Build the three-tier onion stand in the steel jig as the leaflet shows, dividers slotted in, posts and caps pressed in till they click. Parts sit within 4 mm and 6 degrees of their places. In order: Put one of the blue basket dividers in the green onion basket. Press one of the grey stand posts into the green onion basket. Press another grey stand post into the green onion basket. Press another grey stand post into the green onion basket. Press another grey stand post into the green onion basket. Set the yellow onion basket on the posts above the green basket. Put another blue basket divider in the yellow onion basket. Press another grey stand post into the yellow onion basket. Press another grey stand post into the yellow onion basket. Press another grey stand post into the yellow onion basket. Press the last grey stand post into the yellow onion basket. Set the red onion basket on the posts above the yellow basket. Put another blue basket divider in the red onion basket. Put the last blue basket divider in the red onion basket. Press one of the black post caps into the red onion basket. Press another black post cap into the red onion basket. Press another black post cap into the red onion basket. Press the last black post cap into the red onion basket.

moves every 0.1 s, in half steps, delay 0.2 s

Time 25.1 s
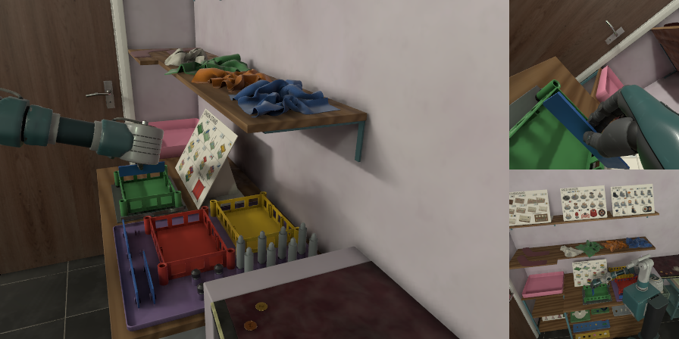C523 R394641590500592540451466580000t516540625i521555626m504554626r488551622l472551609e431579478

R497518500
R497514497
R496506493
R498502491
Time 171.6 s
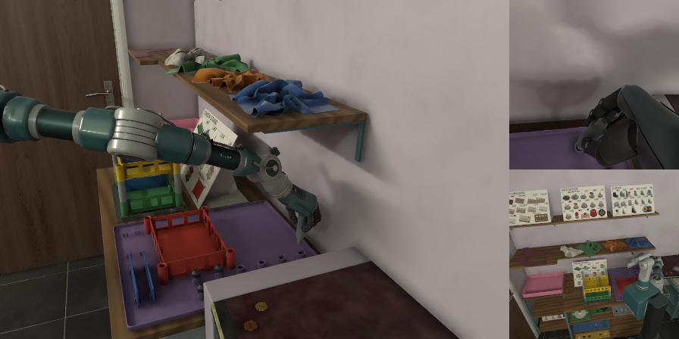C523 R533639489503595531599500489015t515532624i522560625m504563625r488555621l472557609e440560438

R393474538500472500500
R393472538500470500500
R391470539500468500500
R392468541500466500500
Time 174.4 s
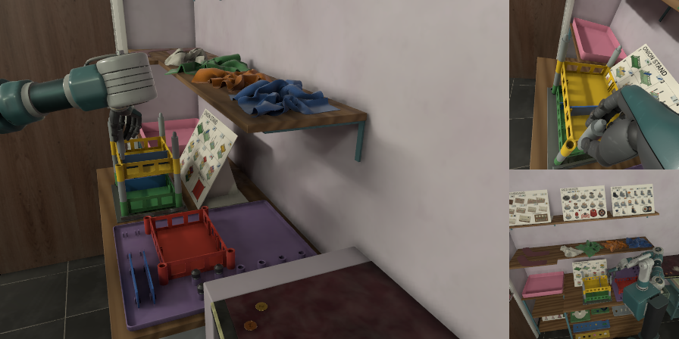C523 R393596543474596506515498599015t515531624i521560626m504562625r488555621l472557609e439534443

hold
hold
hold
hold
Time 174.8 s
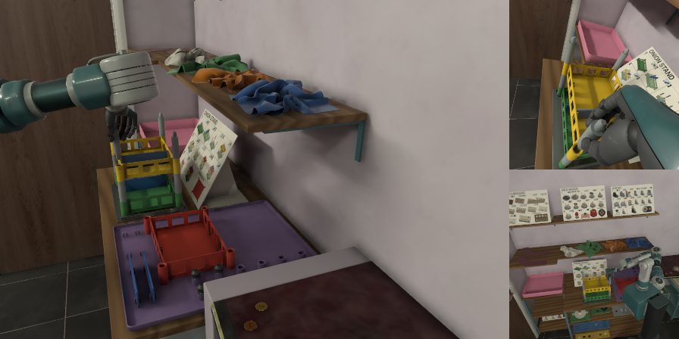C523 R391597544474596505513498599015t515531624i521560626m504562625r488555621l472557609e439534445

hold
R498502501
R500502503
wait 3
R493510498500498500500
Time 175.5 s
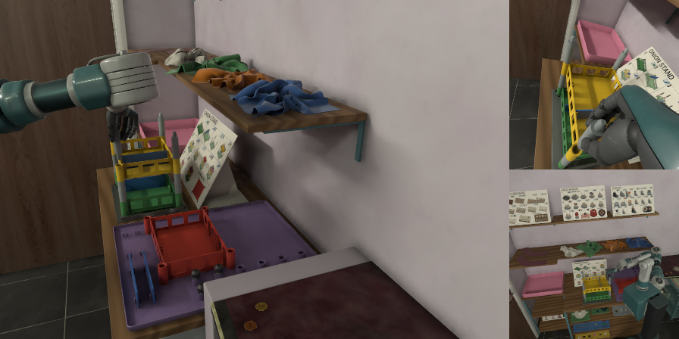C523 R391597544474596506513498599015t515531624i521560626m504562625r488555621l472557609e439534446

R493520498500498503500
R494526500
R497526500e501508504
R497526500
R497528500
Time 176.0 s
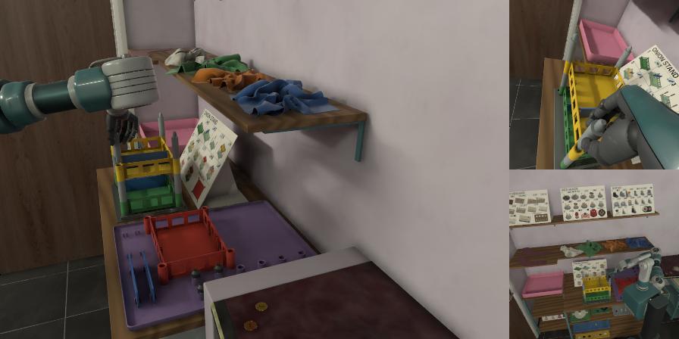C523 R391601544473596505512498599015t515531624i521560626m504562625r488555621l472557609e439537446

R496530498
R496526498t500515495
R497516500
R497506500
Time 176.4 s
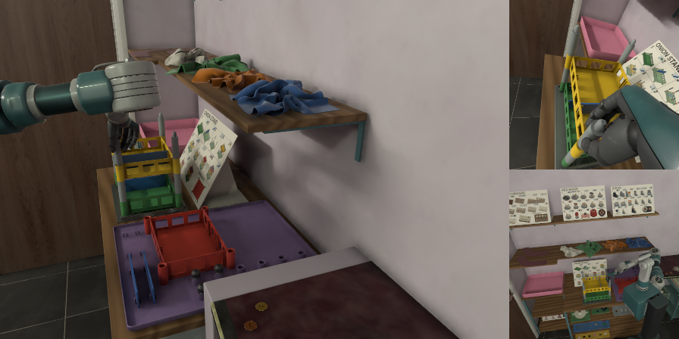C523 R391607544473596505512498599015t515531624i521560626m504562625r488555621l472557609e440539447

hold
hold
R497516500t500519494i500488496m501492497
R497524500t501528489i500483493m501490495
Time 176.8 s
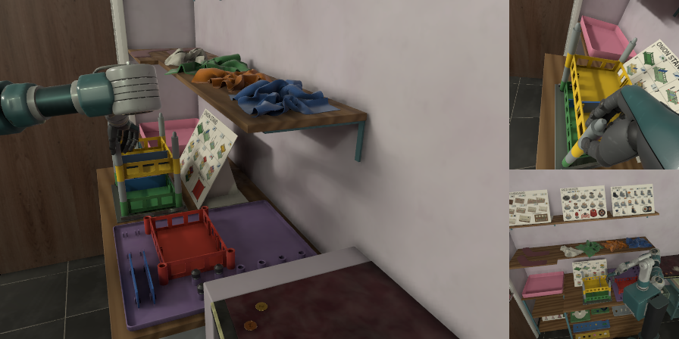C523 R391608544473596506512498599015t515531624i521560626m504562625r488555621l472557609e440540447

R499530498t501529488i499482493m500489495
R499532498t503531487m500491497
hold
hold
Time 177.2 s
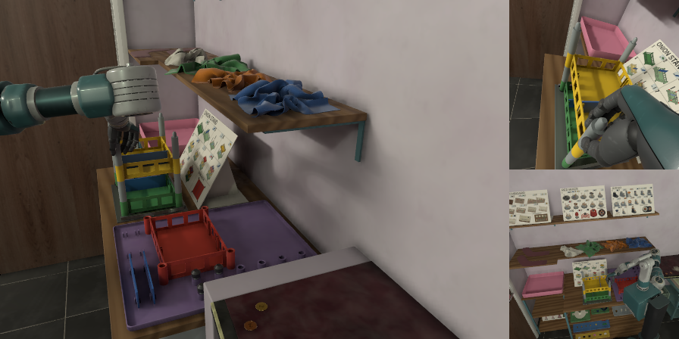C523 R391609544472596506512497599013t516532624i522558625m504562624r488555621l472557609e440541448

R500520500
R499512498
R497510500
hold
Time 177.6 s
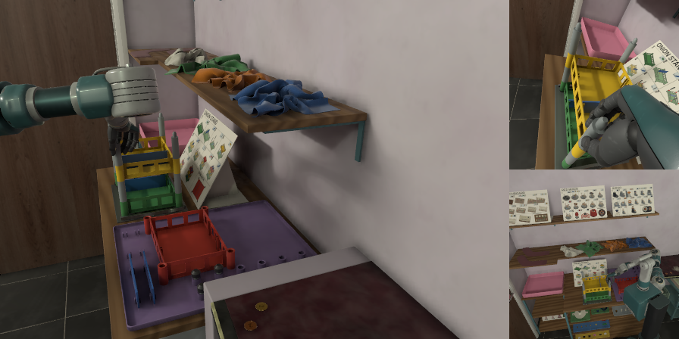C523 R391609544473596506512497599013t516533624i521559626m504562625r488555621l472557609e440541448

hold
R497506500
R497500500
R497494500
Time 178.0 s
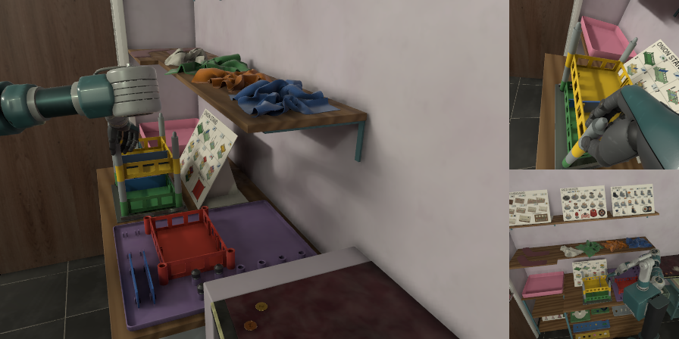C523 R391608544473596506512497599013t516533624i521559626m504562625r488555621l472557609e440541448

R497488500
R497488500
R497492500
hold
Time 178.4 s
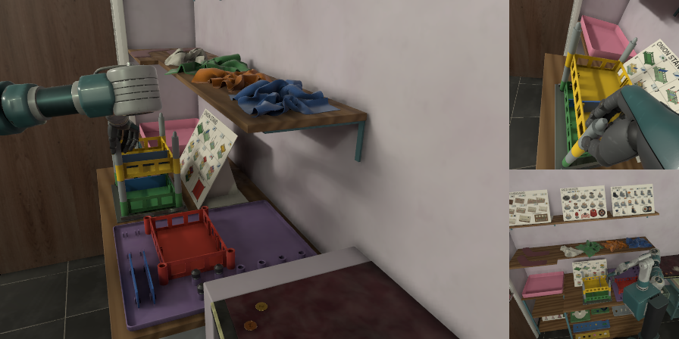C523 R391607544472596505512498599013t516533624i521560626m504563625r488555621l472557609e440540447

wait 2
R497506500t502523492i500485495m500492497
R497512500t501508498i500495499m500497499e500500503
R497510500t500499500i500501500m500501500r500501500
Ri499502500m500502500r500502500l500502500
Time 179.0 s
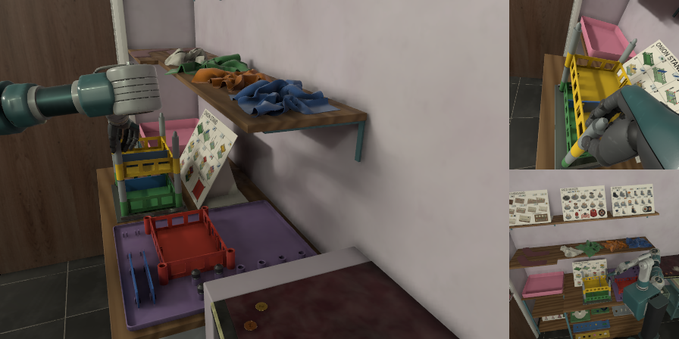C523 R391607544473596505512498599013t516533624i521560626m504563625r488555621l472557609e440540447

Rt500499499i499502499m500502500r500503500l500503500
R497498500t500499500i499502500m500503500r500503500l500504500
R497480500t500495500i500507500m500505500r500507500l500507500
R496458501t499492500i500510499m500506500r500512500l500511500
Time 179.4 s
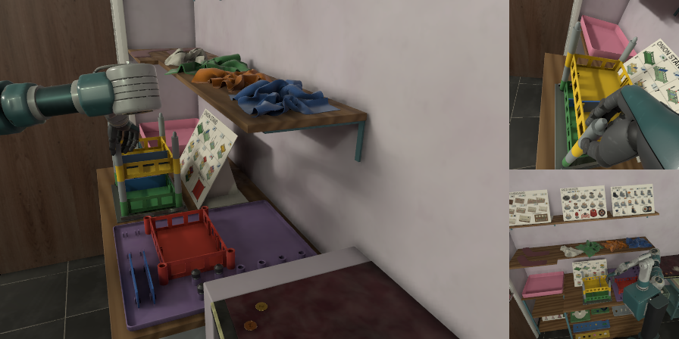C523 R391608544473596505512498599018t516530624i521562626m503565625r488556621l472558609e440540447

R494446500t499494500i500507499m500503500r500509500
R497446497t499497500i500503500r500507500l500508500
R509464486500504497500i500499500
R526484475500510494500t500501500
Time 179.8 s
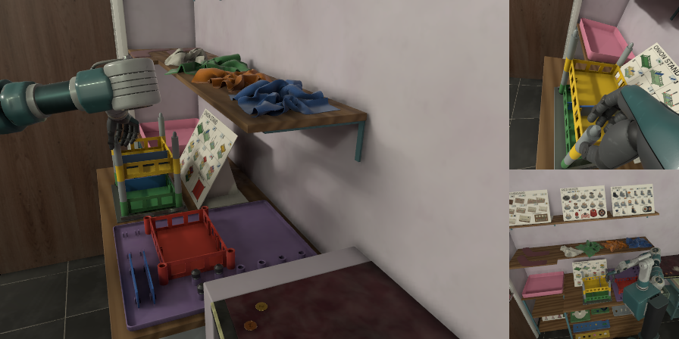C523 R391602544473596505512498599032t515524624i521571625m503571625r488567621l472569609e439536446

R548500458502518493500l501500500e495502433
R566506445502524490500
R574516438504528486500
R574528438504532486500
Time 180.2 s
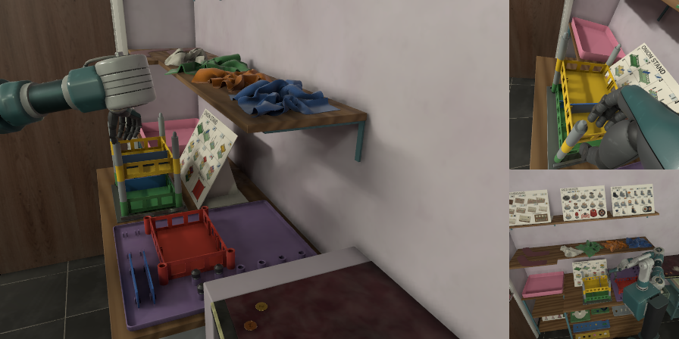C523 R396597539476597508519497598031t515524624i521570625m503570625r488570621l472572609e438535438

R568542444504534486500
R560550447504534483500
R550560451504532483500
R540566452504532483500
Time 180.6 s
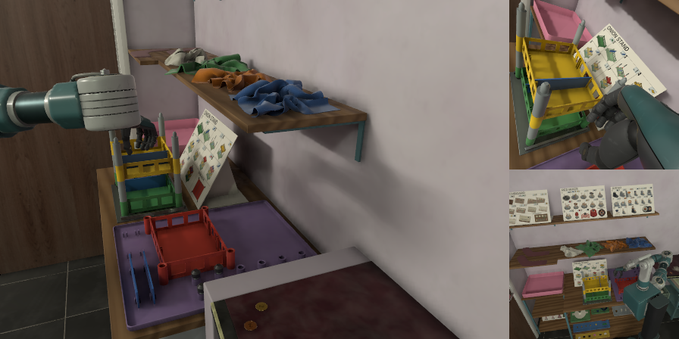C523 R412602527487598515539491592031t515524624i521570625m503570625r488570621l473572609e436541420

R533570453505534485500e489540470
R527570449505534485500e492534478
R523572448505534485500
R518574445504532483500
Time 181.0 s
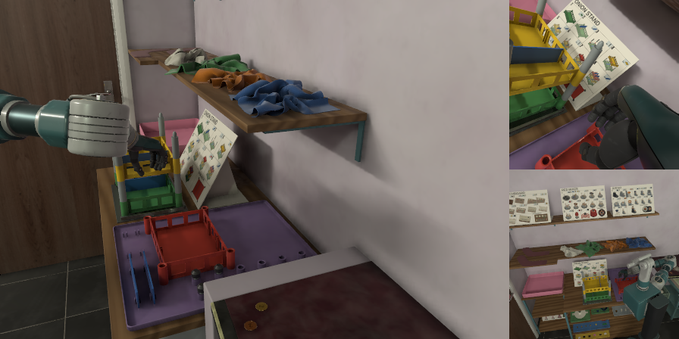C523 R422615517502598519558483580031t515524624i521570625m503570625r488570621l473572609e433550412

R517576440504532483500
R516576436504534483500
R515576432504532486500
R510572433504528486500
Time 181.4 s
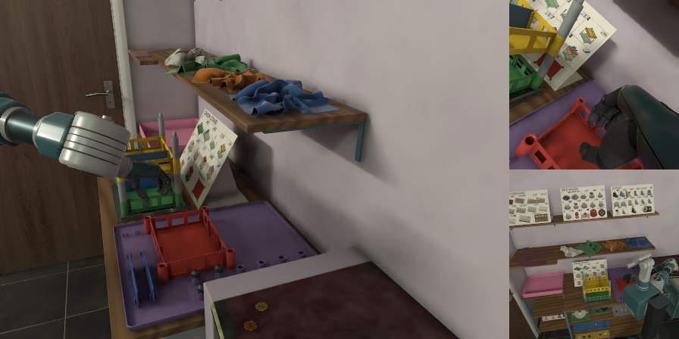C523 R428631506517597520572474564031t515524624i521570625m503570625r488570621l473572609e432558410

R507558444504522489500
R503542460502516493500
R501524480
R499510493499504498500
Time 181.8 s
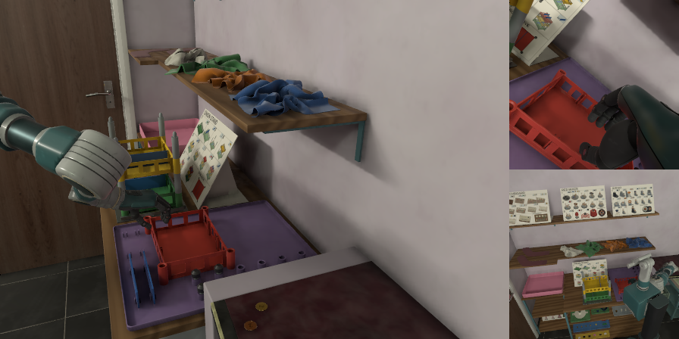C523 R431645492529594518581465548031t515524624i521570625m503570625r488570621l473572609e431566409

hold
hold
hold
R497516505t500504500i500496500m501495500r500496500l500495500
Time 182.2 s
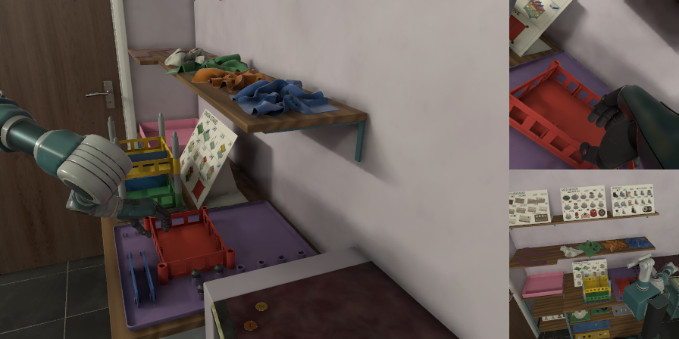C523 R431648490532593517582464544031t515524624i521570625m503570625r488570621l473572609e431568410

R497532508500502500500
R495546507i500496500m500495500r500496500l500495500
R497550503t500503500i500496500m500495500r500496500l500495500
R497548500t500503500i500496500m500495500r500496500l500495500
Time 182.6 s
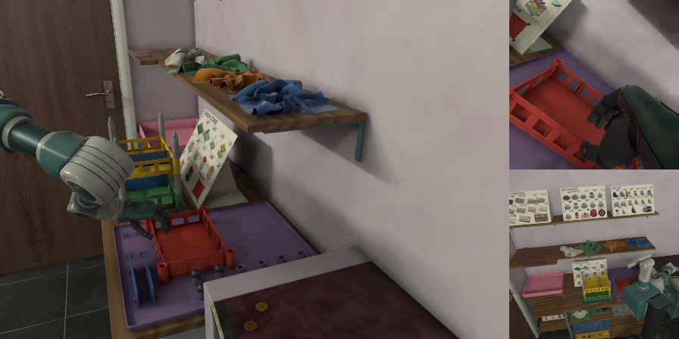C523 R431651490532593517582464544025t515527624i521567625m504567625r488567621l473568609e432570412

R497538500i500496500m500495500r500496500l500496500
R497520500t500503500i500496500m500495499r500496500l500496500
Rt500503500i500496500m500495500r500496500l500495500
Rt500503500i500496500m500495500r500496500
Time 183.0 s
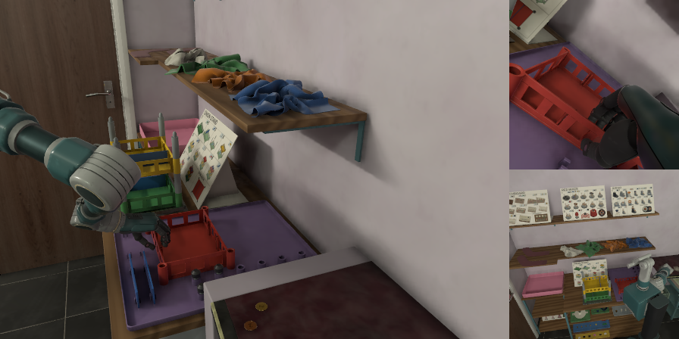C523 R431661491532593517583464543017t515530624i521562625m504561626r488562621l473563609e432575417

Rt500504500i500495500m500495500r500495500l500501500
Rt500504500i500495500m500495500r500495500l500501500
Rt500502500i500495500m500496500r500495500
Rt500498500i500495500r500495500
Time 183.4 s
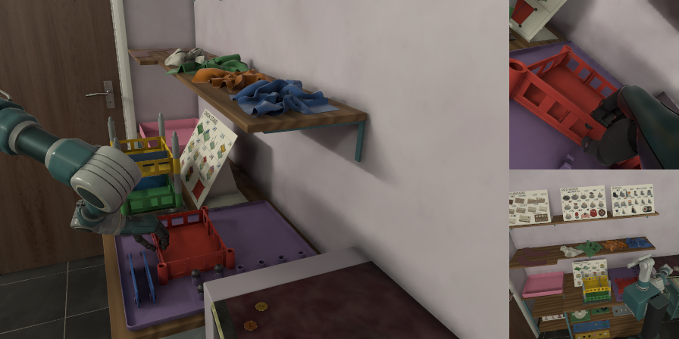C523 R431662491532593517583464544008t515533624i521557625m504555625r488557621l472559609e432576417

R500496500t500504499i500499499m500500499r500494500
R498484501502500499500t501511497i500497498m500499499l500499500
R497472500503500495500t501518494i500494497m500496498r500496500
R497460500505500493500t501517494i500492497
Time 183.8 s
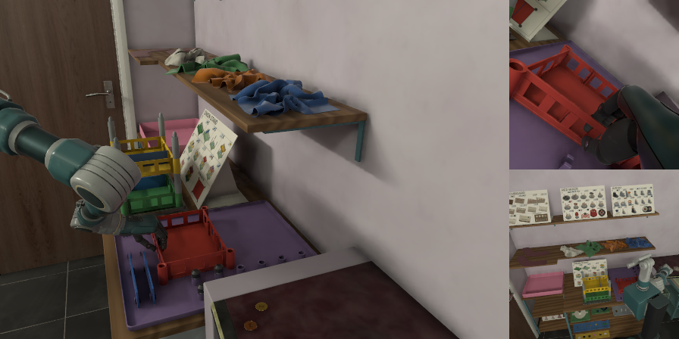C523 R431661491532593517583464544003t515533624i521552625m504551625r488551622l472561609e432575417

R497454500503500492500t501515495l501497499
R497448500502500493500
R496446501503500492500
R496450498i499491496e495478483
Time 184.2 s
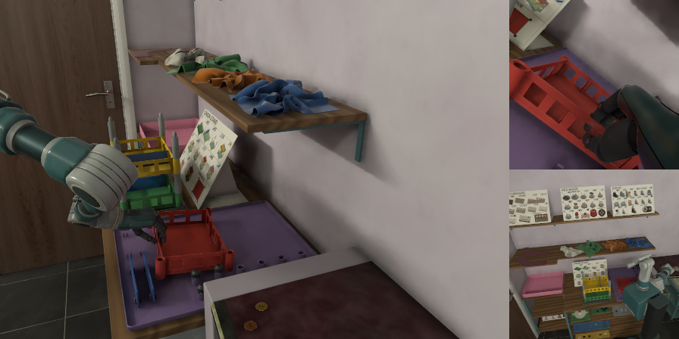C523 R431655490535592519581461543000t516537624i521553625m504550625r488547622l472561610e431573414

R496458501503500495500l501499500
R497474500
hold
hold
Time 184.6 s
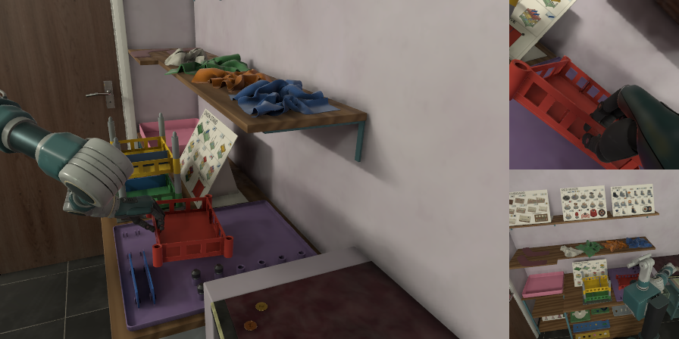C523 R431645490537591520580458542000t516537624i521553625m504550625r488547622l472560609e431569410

hold
R496494501502500496500
R496484501e500488497
R497470500e499470498
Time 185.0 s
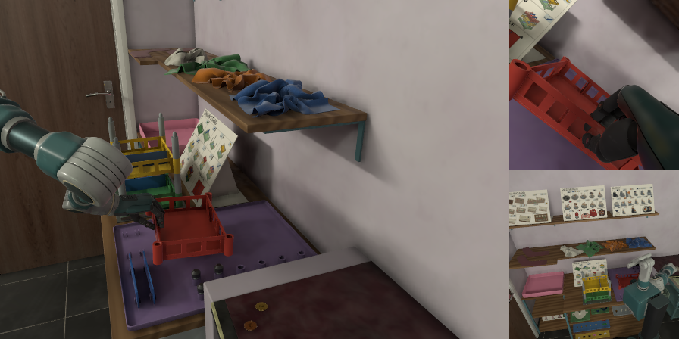C523 R431644490538590520580457542000t516537624i521553625m504550625r488547622l472561609e431569410

R497456500e500454497
R497446500e498448494
R496438501e496444490
R497440500e498444491
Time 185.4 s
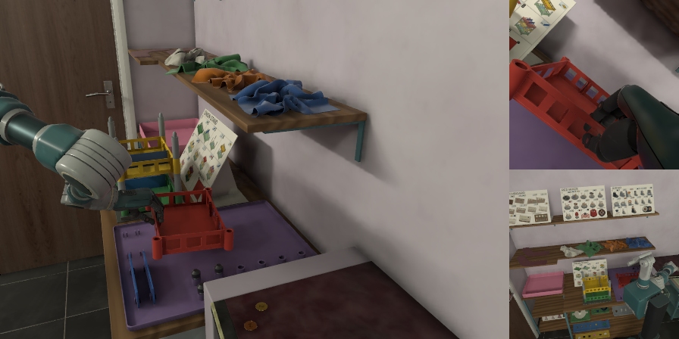C523 R431639490539590521580456542000t516537624i521553625m504550625r488547622l472561609e431564410

R497448500e499448496
R497452500e499450496
R497450500e499450496
R497448500e499448496
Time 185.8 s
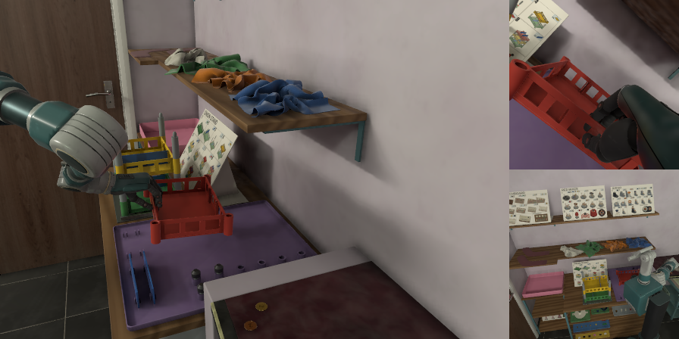C523 R431627490538590521580456542000t516537624i521553625m504550625r488547622l472561609e430553409

R497448500t499515495l501498499e499448496
R497450500e499450496
R496456501e500452500
R496468501e503462503
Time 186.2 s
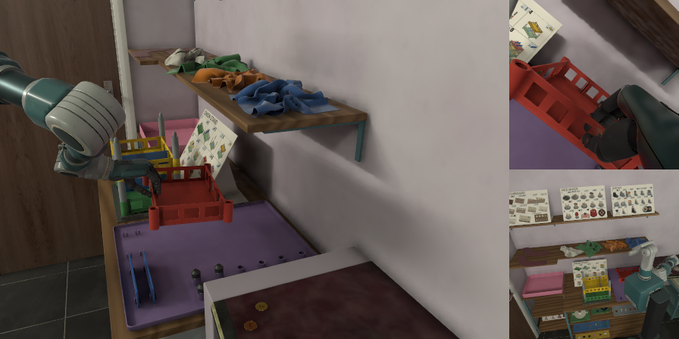C523 R431618490538590521580456542000t516537624i521553625m504550625r488547622l472560609e430543409

hold
hold
hold
R497494500
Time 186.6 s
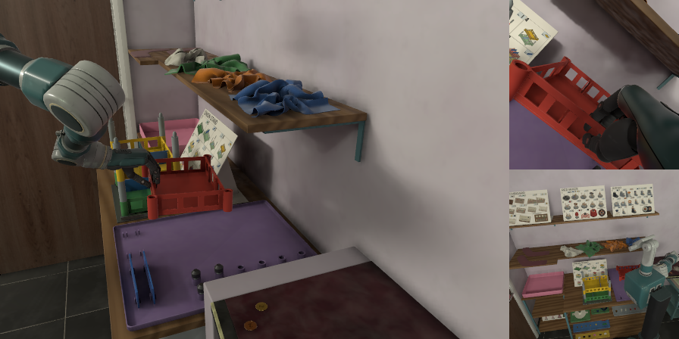C523 R431611491539590521580456542000t516537624i521553625m504550625r488547622l473560609e431536411

hold
R497494503
R501482513
R505466530
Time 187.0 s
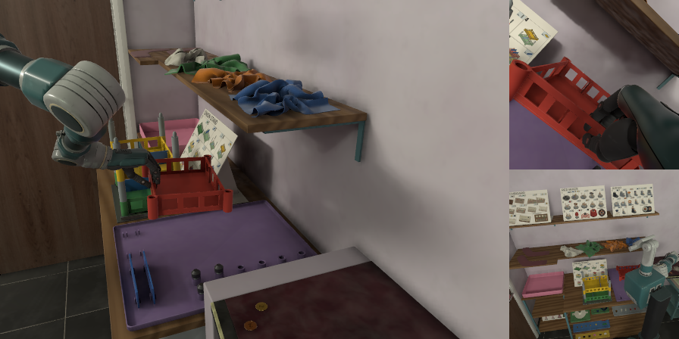C523 R431611490539590521580456542000t516537624i521553625m504550625r488547622l473560609e431536410

R509444550
R511428567
R503418577500498497500e522480547
R492416582502498496500e527480564
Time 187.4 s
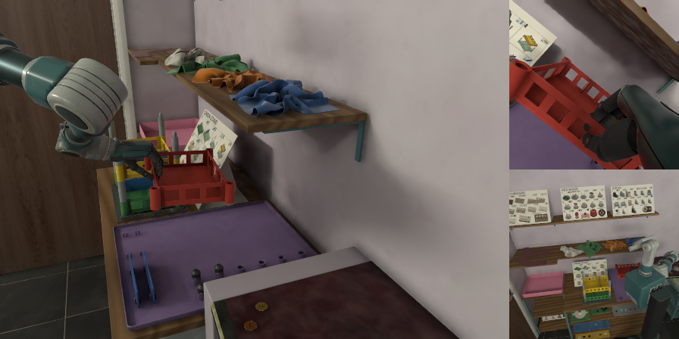C523 R433606496539590521580456542000t516537624i521553625m504550625r488547622l473560609e432535413

R475422583502498493500
R459430584502498493500
R439446582502496493500e519506613
R425460581e513512627
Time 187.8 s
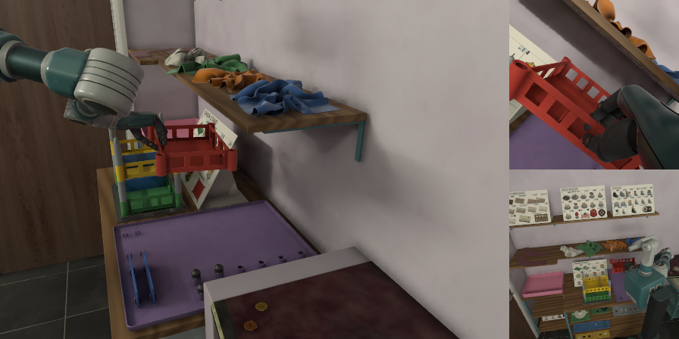C523 R433592510539590521579455542000t516537624i521553625m504550625r488547622l473560609e437532426

R417476581502498493500i499490496m501496498l501499500e501524638
R415488579502498493500e485530638
R425494569503498495500e478528615
R437498555502498496500e480516589
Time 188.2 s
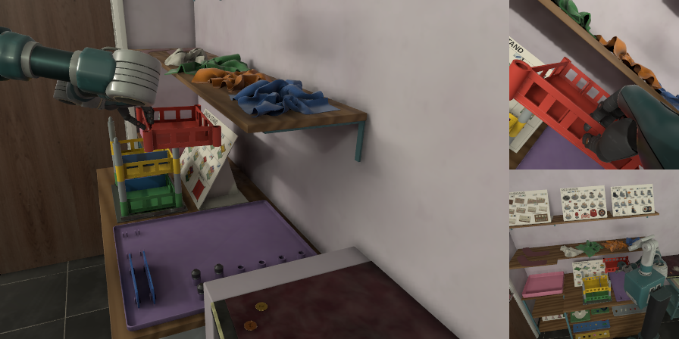C523 R419582529542588523576452544000t516537624i522553625m504550625r488547622l473560609e439535452

R446500547502496496500e478472593
R442502556502496496500e466416625
R433502572503498495500e443406645
R422504584502498493500e427440635
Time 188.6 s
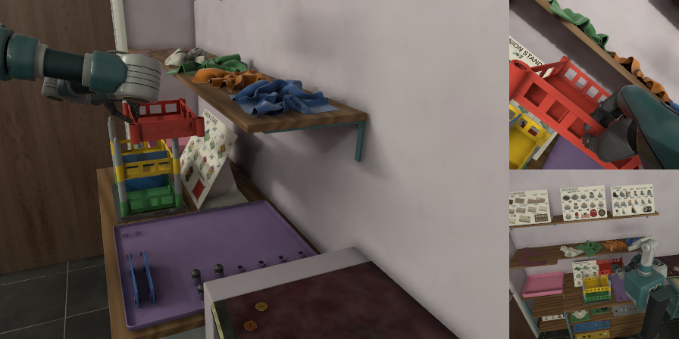C523 R406582542543587525574450545000t516537624i522553625m505550625r488547622l473561609e435537475

R420508588e423482610
R426510586e432504583
R432510586
R442512577e444538549
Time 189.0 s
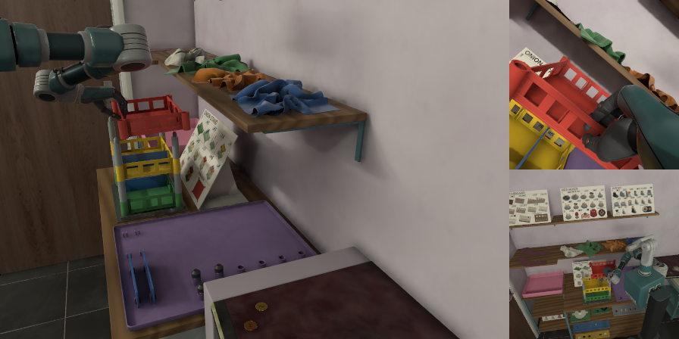C523 R392583558546585526572447545000t516537624i522553625m505550625r488547622l473561609e421525502

R456516559e458552528
R475512535e481544509
R489506515e492534499
hold
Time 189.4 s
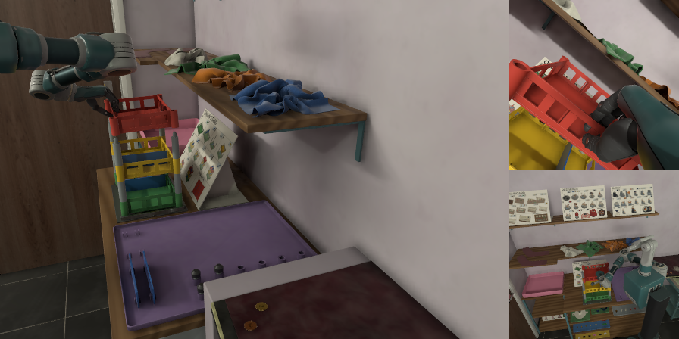C523 R381586574546585526572448545000t516537624i522553625m505550625r488547622l473561609e409532512

hold
hold
hold
hold
